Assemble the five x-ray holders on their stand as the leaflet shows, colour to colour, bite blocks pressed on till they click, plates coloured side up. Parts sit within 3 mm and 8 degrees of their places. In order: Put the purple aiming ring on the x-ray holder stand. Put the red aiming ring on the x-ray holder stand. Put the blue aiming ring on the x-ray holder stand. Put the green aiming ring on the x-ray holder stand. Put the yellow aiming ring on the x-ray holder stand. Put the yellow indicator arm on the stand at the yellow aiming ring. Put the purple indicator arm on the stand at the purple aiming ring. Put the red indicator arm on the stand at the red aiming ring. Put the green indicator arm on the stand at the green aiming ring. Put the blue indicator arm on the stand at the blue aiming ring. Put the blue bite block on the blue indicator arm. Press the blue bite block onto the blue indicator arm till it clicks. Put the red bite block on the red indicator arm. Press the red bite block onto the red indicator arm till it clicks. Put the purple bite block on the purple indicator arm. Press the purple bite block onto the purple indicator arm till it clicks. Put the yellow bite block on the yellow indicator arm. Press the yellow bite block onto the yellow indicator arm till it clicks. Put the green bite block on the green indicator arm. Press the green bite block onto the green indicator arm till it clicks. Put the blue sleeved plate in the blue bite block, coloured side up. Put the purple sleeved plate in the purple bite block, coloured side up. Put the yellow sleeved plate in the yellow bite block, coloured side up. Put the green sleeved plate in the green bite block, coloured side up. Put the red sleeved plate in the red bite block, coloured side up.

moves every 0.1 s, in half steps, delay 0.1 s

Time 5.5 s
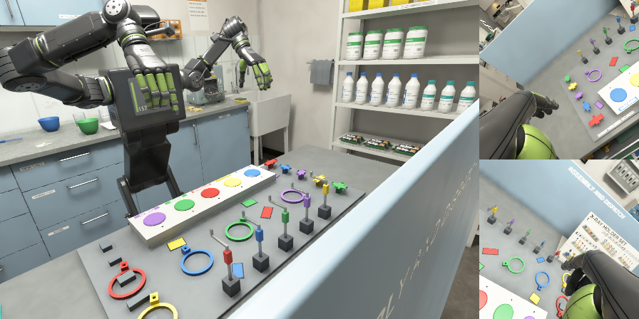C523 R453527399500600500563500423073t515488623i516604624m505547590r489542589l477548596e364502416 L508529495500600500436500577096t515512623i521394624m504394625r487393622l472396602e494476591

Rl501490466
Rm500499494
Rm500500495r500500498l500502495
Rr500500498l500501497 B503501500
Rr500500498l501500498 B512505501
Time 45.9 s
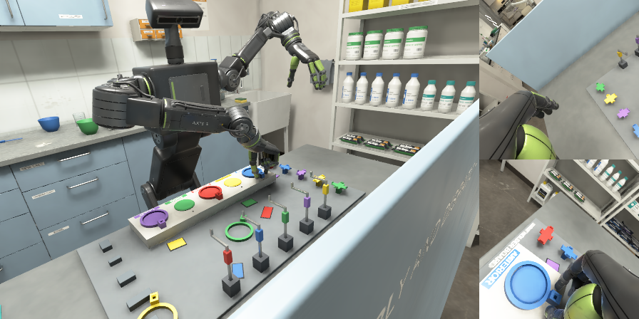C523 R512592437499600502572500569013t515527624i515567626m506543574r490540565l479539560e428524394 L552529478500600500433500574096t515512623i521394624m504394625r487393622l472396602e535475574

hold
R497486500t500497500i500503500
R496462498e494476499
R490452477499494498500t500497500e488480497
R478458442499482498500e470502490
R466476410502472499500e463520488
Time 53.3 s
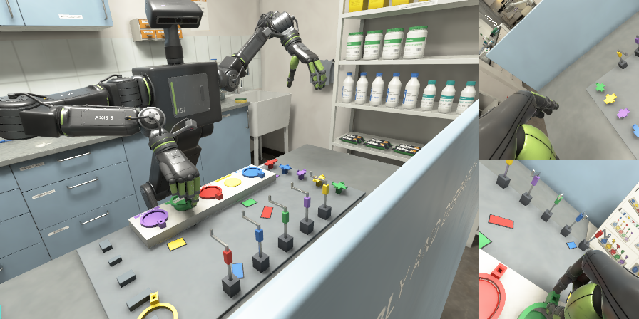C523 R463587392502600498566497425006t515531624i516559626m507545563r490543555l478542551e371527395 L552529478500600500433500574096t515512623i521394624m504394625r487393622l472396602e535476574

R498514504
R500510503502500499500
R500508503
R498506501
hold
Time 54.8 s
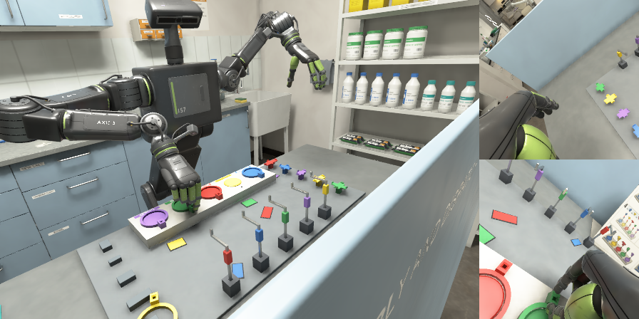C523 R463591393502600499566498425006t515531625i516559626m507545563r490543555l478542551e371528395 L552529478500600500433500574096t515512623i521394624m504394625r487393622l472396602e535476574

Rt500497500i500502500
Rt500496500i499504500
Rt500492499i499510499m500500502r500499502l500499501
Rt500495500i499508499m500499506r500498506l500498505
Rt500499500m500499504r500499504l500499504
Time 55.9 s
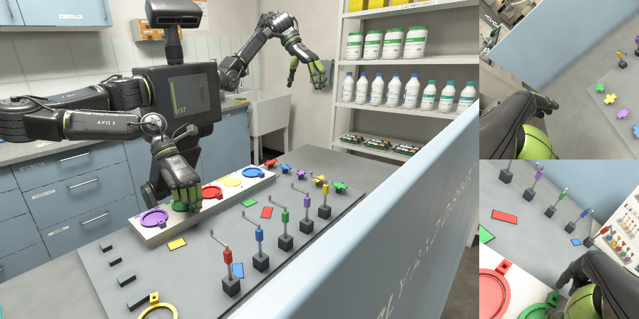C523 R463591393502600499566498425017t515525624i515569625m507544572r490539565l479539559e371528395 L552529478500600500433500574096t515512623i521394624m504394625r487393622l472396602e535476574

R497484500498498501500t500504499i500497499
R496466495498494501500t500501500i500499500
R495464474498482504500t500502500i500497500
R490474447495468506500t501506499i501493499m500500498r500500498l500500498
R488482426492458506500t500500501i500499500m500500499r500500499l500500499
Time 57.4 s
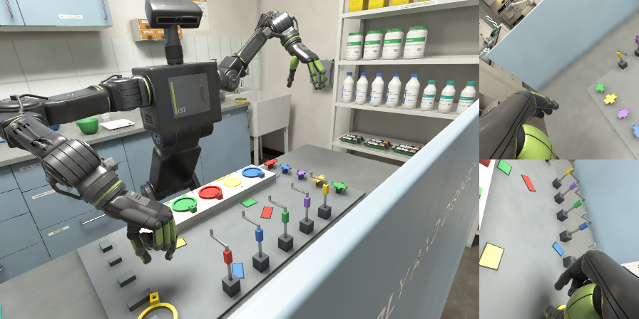C523 R455587340505597478598500522013t515527624i515566625m506543574r490540566l479539559e376529393 L552529478500600500433500574096t515512623i521394624m504394625r487393622l472396602e535476574

R492508461492474499500
R494504479494486499500
R498500494497494500500
R498498501
hold
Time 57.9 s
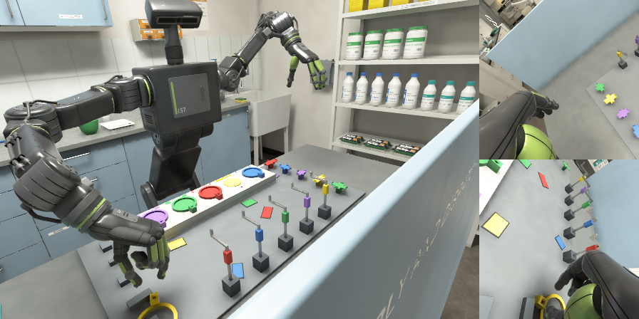C523 R454589334509596475594500534013t515527624i515566625m506543574r490540566l479539559e381531392 L552529478500600500433500574096t515512623i521394624m504394625r487393622l472396602e535476574

R500498503
R502508499
R502522493501500502500
R504528492
R504526495
R502522496
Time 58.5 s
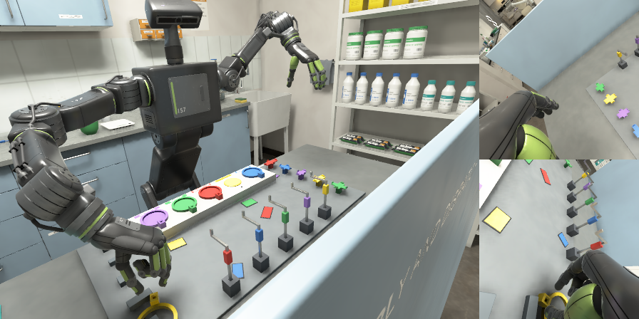C523 R454594333508597476594500534013t515527624i515566625m506543574r490540566l479539559e385534391 L552529478500600500433500574096t515512623i521394624m504394625r487393622l472396602e535476574

R500518497498502501500
R500514497
R502510499500500500500
R501504502
hold
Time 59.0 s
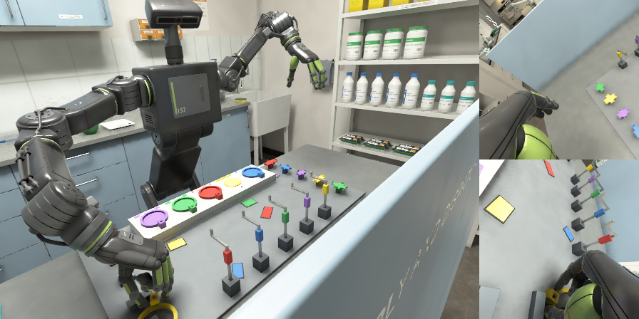C523 R455599332508597476594501534013t515527624i515566625m506543574r490540566l479539559e387536391 L552529478500600500433500574096t515512623i521394624m504394625r487393622l472396602e535476574

R498498501
hold
Rt500501500i500498500
Rt500504500i500496500
Ri500496500
Rt500504500i500496500
Rt499503500i500495500
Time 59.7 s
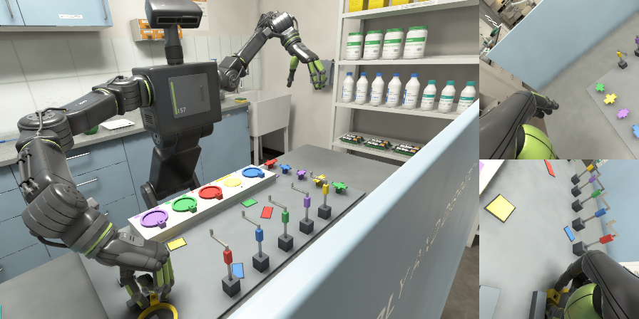C523 R455599331508597476594501534008t515530624i516563625m506543574r490540566l479539559e387536391 L552529478500600500433500574096t515512623i521394624m504394625r487393622l472396602e535476574

Rt499503500i500495500
Rt500503500i501495500
Rt501500500i500498500
Rt501505499i501494498m500500499r500500499l500500499
Rt501510497i502490496m500500497r500500497l501500497
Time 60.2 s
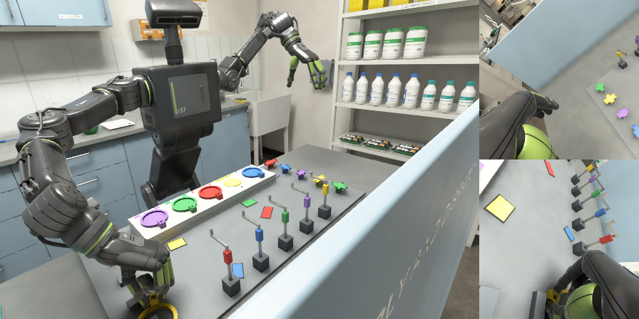C523 R455599331508597476594501534004t515532624i516558626m506543574r490540566l479539559e387536391 L552529478500600500433500574096t515512623i521394624m504394625r487393622l472396602e535476574

Rt501513496i502488495
Rm500500497r500500497l501501497
Rt501513496m500500497r500500497
Rm500500497l500500498
Rm500500497r500500497l500500498
hold
R500488503i502488496m500500497r500500497l500501498
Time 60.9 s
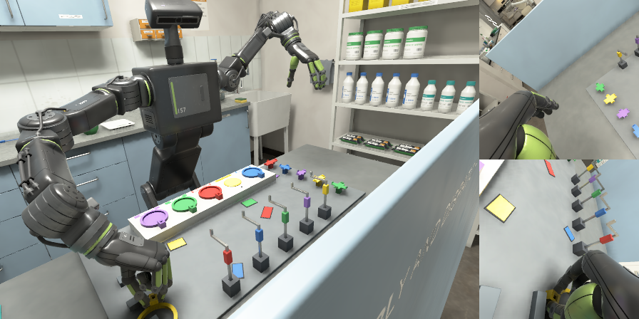C523 R455599331508597476594501534002t515533624i516557625m506544568r491540560l479540554e387536391 L552529478500600500433500574096t515512623i521394624m504394625r487393622l472396602e535476574

R500478503e499484498
R500470503m500500497r499501498l500501498
R500466503
R500466503m500500497l500501499
R500468503m500501498r500501499
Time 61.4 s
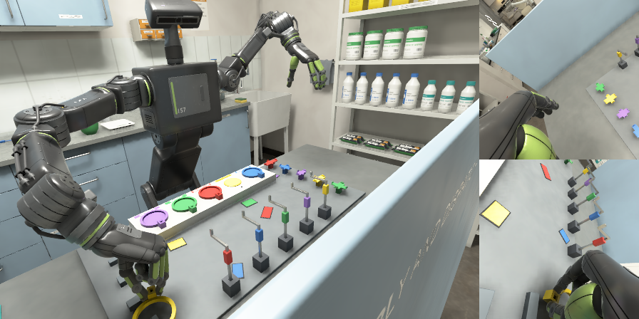C523 R455593331508597476594501534002t515533624i516557625m506544565r490541557l478541551e386532391 L552529478500600500433500574096t515512623i521394624m504394625r487393622l472396602e535476574

R500476503
hold
Rr500502499
hold
hold
R504492512500510500500
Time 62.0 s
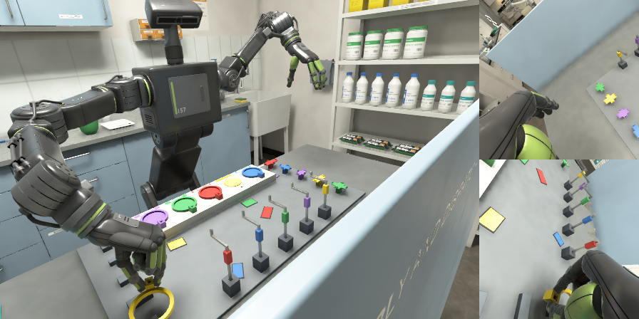C523 R455590332508597476594501534003t515533624i516557625m506545563r490543556l478542551e386531391 L552529478500600500433500574096t515512623i521394624m504394625r487393622l472396602e535476574

R512484529500524500500
R519480544498536501500
R524482554498546501500
R527484560499550498500
R527488560500550497500e481470507
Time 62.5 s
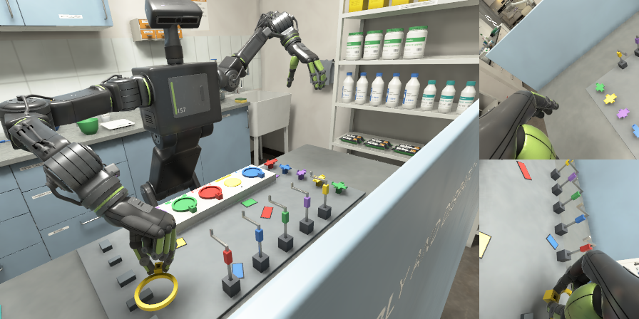C523 R459587341499597474600502505003t515533624i516557625m506545563r490543556l478542551e375525394 L552529478500600500433500574096t515512623i521394624m504394625r487393622l472396602e535476574

R527490558502548499500e497468502
R528490559502548499500e504482499
R529492561500552500500e518498494
R529492561499556498500e528494491
R530490565499560498500e547492486
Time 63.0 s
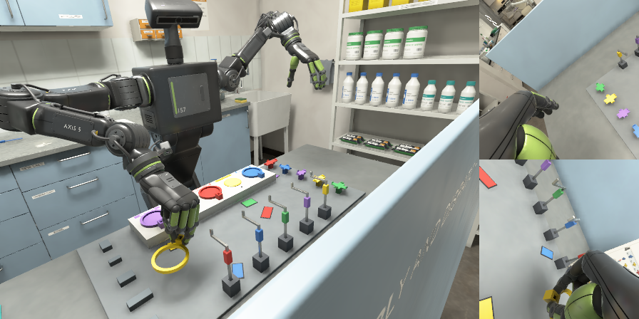C523 R466585357489597477592501460003t515533624i516557625m506545563r490543556l478542551e377521393 L552529478500600500433500574096t515512623i521394624m504394625r487393622l472396602e535476574

R533488568499564498500
R535492571500566500500
R535494571498566501500
R533494573498566501500
R533494573500566500500e616496499
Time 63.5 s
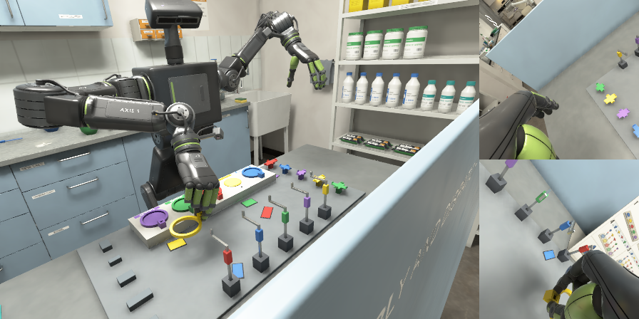C523 R474583375478596485554499416003t515533624i516557625m506545563r490543556l478542551e400520390 L552529478500600500433500574096t515512623i521394624m504394625r487393622l472396602e535476574

R531496572501566502500e615496507
R531498572501566502500e617496518
R531500572502564503500e615486527
R531498572501564502500e611466538
R531500572501566502500e604464546
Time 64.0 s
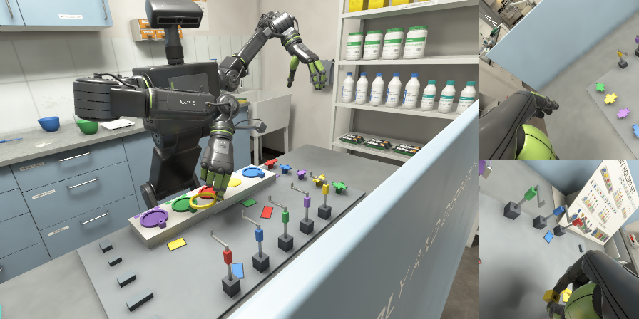C523 R483582395473596500498499400003t515533624i516557625m506545563r490543556l478542551e430516395 L552529478500600500433500574096t515512623i521394624m504394625r487393622l472396602e535475574

R529500571501566502500e596466552
R528502569501564502500e586470555
R527504568500562500500e573484552
R525508564500558500500e562496548
R522512554501550502500e547508537
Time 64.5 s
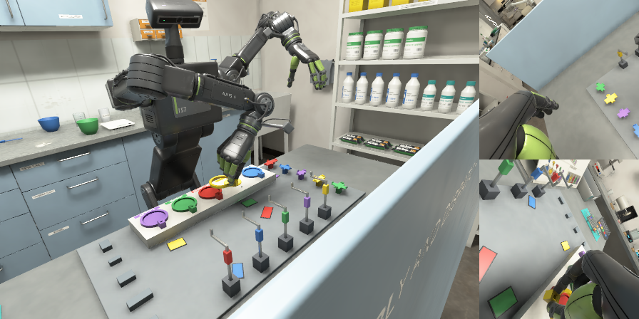C523 R491583414477596514442498418003t515533624i516557625m506545563r490543556l478542551e451510409 L552529478500600500433500574096t515512623i521394624m504394625r487393622l472396602e535475574

R515516539500538500500e534520524
R507518525502524499500e520520513
R501510512
hold
R497498500500500500500
